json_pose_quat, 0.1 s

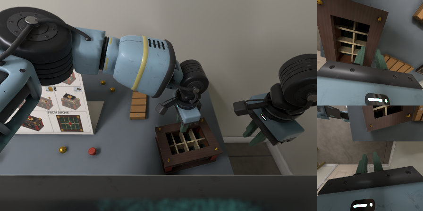R 299 -257 155, 0 0 -100, 97 24 0, 17. L 389 -80 83, -1 1 -100, 97 24 -1, 29. Base. Head 0 50. Camera 92 0 541, 64 0 -76, 0 -100 0
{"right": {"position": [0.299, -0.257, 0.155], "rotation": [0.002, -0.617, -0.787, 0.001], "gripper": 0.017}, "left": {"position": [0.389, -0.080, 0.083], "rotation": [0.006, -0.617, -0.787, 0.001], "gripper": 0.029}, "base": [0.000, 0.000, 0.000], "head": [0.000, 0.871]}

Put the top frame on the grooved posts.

{"right": {"position": [0.299, -0.258, 0.155]}, "left": {"position": [0.389, -0.080, 0.080], "gripper": 0.000}, "head": [0.002, 0.870]}
